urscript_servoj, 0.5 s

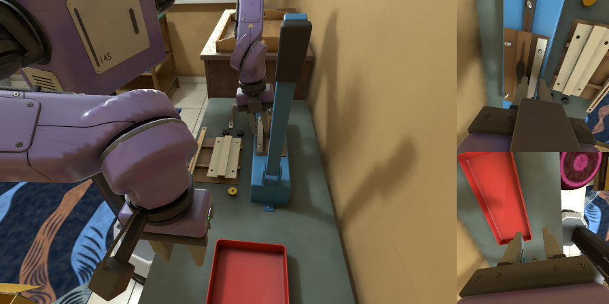R joints 123 64 48 105 -52 -90 -45, 487 -338 185, 0 0 -100, -96 -28 0, 40. L joints 117 21 45 110 -69 -60 24, 466 95 106, 16 5 -99, -94 -29 -17, 22. Torso joints 772. Base. Camera 624 -451 524, -32 67 -67, 91 40 -4
servoj([2.1538, 1.1229, 0.8369, 1.8371, -0.9149, -1.5781, -0.7853]) # right
rq_move(147) # right
servoj([2.0500, 0.3599, 0.7786, 1.9214, -1.2123, -1.0450, 0.4136]) # left
rq_move(195) # left
set_torso([0.772])
set_base([0.000, 0.000, 0.0000])

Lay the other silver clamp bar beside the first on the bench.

servoj([2.1550, 1.1228, 0.8373, 1.8362, -0.9124, -1.5803, -0.7853]) # right
servoj([2.0312, 0.3453, 0.7615, 1.9253, -1.2568, -1.0143, 0.4394]) # left
set_torso([0.771])
set_base([0.000, 0.000, -0.0003])
